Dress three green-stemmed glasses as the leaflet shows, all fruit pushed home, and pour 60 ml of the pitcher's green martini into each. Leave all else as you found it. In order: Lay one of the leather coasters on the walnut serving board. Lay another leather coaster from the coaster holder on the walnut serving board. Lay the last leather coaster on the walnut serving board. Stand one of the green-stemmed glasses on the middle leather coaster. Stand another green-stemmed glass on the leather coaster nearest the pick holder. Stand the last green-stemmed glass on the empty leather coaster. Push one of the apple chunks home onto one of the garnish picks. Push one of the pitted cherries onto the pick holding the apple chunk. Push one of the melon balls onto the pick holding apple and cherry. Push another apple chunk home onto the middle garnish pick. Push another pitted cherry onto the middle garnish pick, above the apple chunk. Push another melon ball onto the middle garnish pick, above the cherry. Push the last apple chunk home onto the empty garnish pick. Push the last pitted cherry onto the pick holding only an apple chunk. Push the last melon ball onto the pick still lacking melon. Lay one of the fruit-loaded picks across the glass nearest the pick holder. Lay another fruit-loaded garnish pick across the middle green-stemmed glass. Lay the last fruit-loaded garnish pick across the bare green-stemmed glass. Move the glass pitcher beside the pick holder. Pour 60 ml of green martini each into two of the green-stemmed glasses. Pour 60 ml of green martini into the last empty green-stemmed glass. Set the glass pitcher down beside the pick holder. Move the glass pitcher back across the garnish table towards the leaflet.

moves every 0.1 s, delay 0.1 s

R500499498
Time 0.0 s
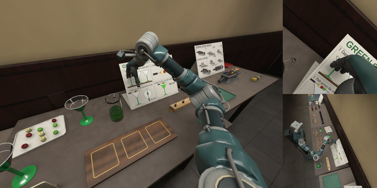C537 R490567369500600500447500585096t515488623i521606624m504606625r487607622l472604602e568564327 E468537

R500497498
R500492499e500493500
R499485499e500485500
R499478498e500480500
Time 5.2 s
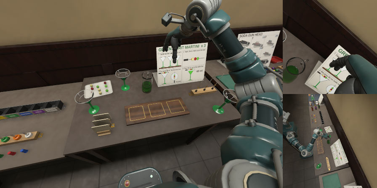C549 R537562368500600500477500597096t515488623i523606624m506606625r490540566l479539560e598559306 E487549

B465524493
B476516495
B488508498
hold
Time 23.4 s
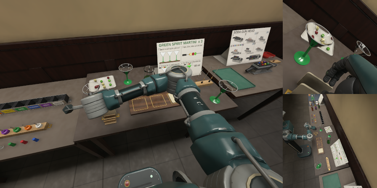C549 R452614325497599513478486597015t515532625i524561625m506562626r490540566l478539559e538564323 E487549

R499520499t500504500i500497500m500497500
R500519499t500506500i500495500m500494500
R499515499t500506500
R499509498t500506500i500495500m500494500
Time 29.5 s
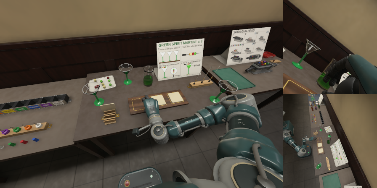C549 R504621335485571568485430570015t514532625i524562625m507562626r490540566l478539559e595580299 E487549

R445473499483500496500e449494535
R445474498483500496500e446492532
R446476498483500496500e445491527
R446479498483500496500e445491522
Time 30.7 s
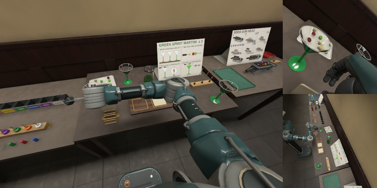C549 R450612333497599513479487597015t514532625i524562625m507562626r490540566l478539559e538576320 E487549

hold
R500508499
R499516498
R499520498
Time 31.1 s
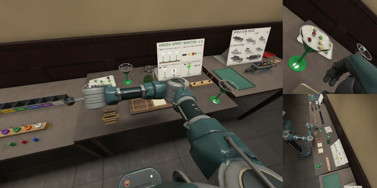C549 R450614333497599514479486597015t514532625i524562625m507562626r490540566l478539559e538577320 E487549

R500519498t501505500i500498500m500496500
R500518499t501507500i500495500m500494500
R500515499m500494500e501505498
R499509499t500506500i500495500m500494500e501501500
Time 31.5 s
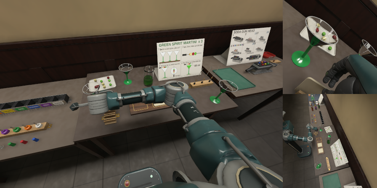C549 R451621333497599514479486597006t515537625i524559625m507558626r490540566l478539559e539581319 E487549

Rt500505500i500495500m500494500
Rt500501499i500495500m500499499
Rt500504499i500498500m499497499
Rt501511496i499497498m499495497r500500499
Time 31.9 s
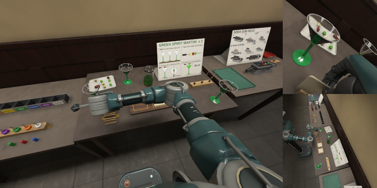C549 R450623333497599514479486597002t515538625i524554626m507555626r490540566l478539559e539581319 E487549

Rt502518494i498495497m499492496r500500497l501501498
R499497499t502521492i498493497m499490495
R499486499t502519493i498492497r500500497l501501497
R500474499r500500497
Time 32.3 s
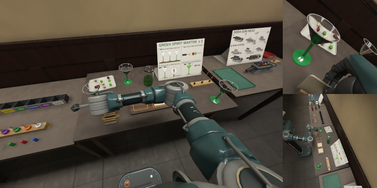C549 R450622333497599513479486597000t515541625i524555625m506554626r490540563l479540557e539581319 E487549

R504469499502500500500l500500498
R510472499506500501500r500500497l500500498
R519485500511500502500
R528498500515500503500r500501497l500501498e529499499
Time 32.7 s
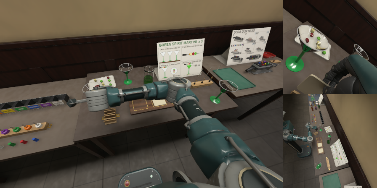C549 R453611333496598519479481596000t515541625i524555625m506554626r490540560l479540554e540577320 E487549

R534507501518500503500e535501497
R535509501519500504500r500501498l500501498e536503495
R534510501519500504500
R534510500519500504500r499501498l500501498
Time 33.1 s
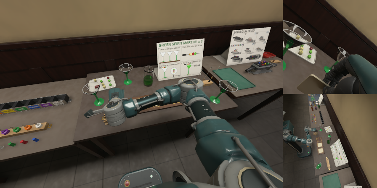C549 R467613335490590543481456588000t515541625i524555625m506554626r490541558l478541552e553577319 E487549

R534510501519500504500
R534510501519500504500e532506488
R534510501520500504500e530504488
R534510501520500504500e529505486
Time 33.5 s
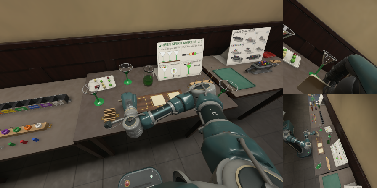C549 R481616337485575565484433573000t515541625i524555625m506554626r490542556l478542551e567580315 E487549

R534510502519500504500e529508483
R534510502519500504500e531514478
R532513502518500503500e529517476
R528515501516500503500e524518476
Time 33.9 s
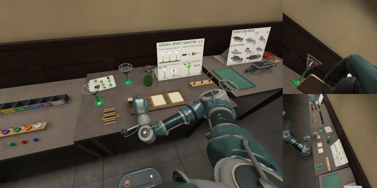C549 R495620338481554582489416553000t515541625i524555625m506554626r490542556l478542551e579584308 E487549

R517519501511500502500e512516483
R507521500
R501514499t501518493i498491497r500501500
hold
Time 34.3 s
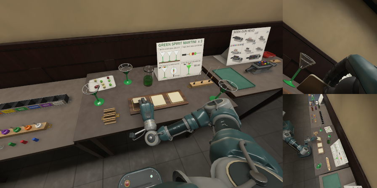C549 R501627339480543588491410542000t515541625i524555625m506554626r490542556l478542551e585591301 E487549

R500500499
R499500499
R499501499t501514495i499493497m500493497
R499504499t500505499i500498499m500498499
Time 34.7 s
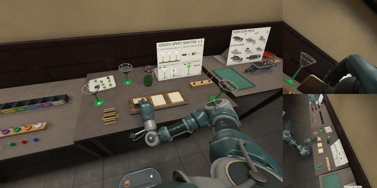C549 R501628339480543588491410542000t515540625i524555626m506554626r490543556l478542551e585591301 E487549

R500507499t500499500i500501500m500501500
R500509498t500499500i499502500m500501500
R499510498t500499499i499502500m500502499
R499510498t500498500i500503500m500502500
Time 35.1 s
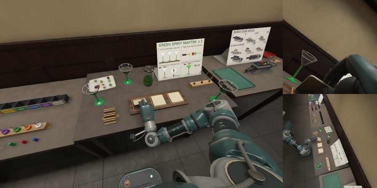C549 R501631339480543588491410542003t515538625i523556626m506556626r490543556l478542551e584592301 E487549

R499509499t500495500i500505500m500505500r500499501l500499501
R500509498i500502500m500503500r500500503
R500509498i500501500r500499504l501498505
R500506499t501500499r500499507l501499504e496501501
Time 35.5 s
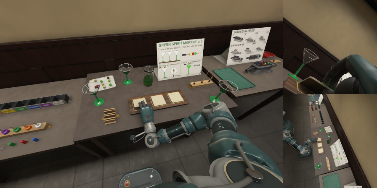C549 R501635339480543588491410542011t514534625i523560626m506560626r490542558l478541552e583595300 E487549

R499502499r500498506l501498504
Rl501498503
Rr500500502l501499503
R500499497r500500502
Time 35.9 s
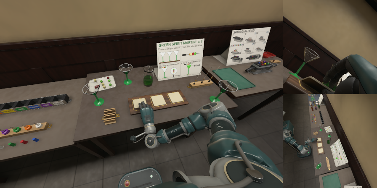C549 R501637339480543588491410542011t515534624i523560626m506560626r490540564l479538557e582595300 E487549

R502499488e505506492
R503499479t500497501i500503500m501503500l500501501e509510486
R500496478499499501500t500491501i500508500m501508500e509507488
R492491486496497503500t500489500i500510500m500510500e505500497
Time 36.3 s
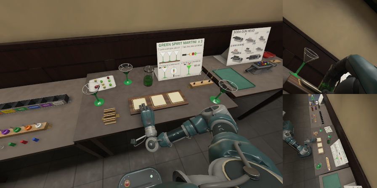C549 R502636333480543588491410542014t515533625i523561626m506561626r490540566l479539559e584597297 E487549

R479482503492494505500e501490507
R468475519489491507500e499481515
R462471528487489508500e497477518
R461471529486489509500e495477518
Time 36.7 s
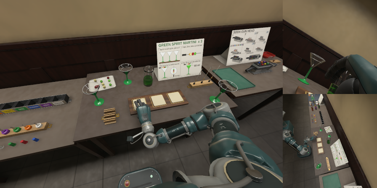C549 R493629337469551580493415552032t515523624i523570626m506570626r490540566l479539559e584594299 E487549

R461471528486489509500e494476518
R461471528486489509500e492476517
R463473527486488508500e492477515
R465475526486489509500e492478514
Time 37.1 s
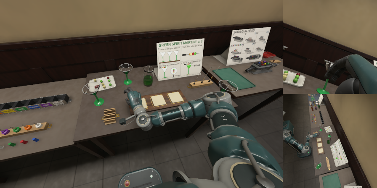C549 R476618348451560562494426567032t515523624i523570626m506570626r490540566l479539559e581585307 E487549

R469480524486489509500e493481512
R472484522487489508500e493483510
R476489519487489508500e495487507
R479493517486489509500e495489506
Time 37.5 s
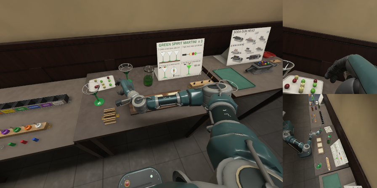C549 R463611357435564541490439579032t515523624i523570626m506570626r490540566l479539559e578577312 E487549

R482496515486489509500
R484499514486489508500
R487502512486489508500
R488504511486489509500
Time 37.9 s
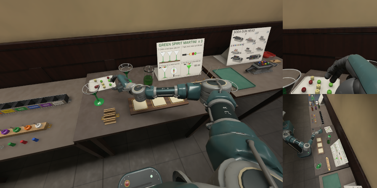C549 R455609362423561518484454587032t515523624i523570626m506570626r490540566l479539559e575574314 E487549

R490507509486489509500
R492508508487490508500
R493510507487490508500
R494512506487489508500
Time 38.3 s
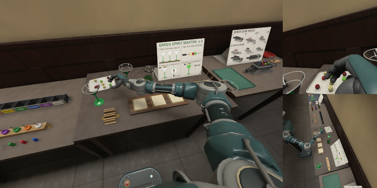C549 R451612365415552494475470592032t515523624i523570626m506570626r490540566l479539559e573577314 E487549

R495513505486489508500
R495513505486489508500
R494514504486490509500
R494513505487490509500
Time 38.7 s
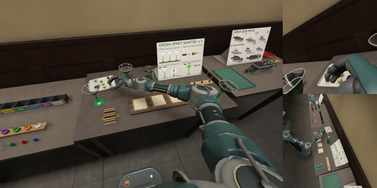C549 R449617367412539471463485592032t515523624i523570626m506570626r490540566l479539559e567583314 E487549

R494514504487490508500
R493513503487490508500
R489516499488491507500
R485516496491492506500
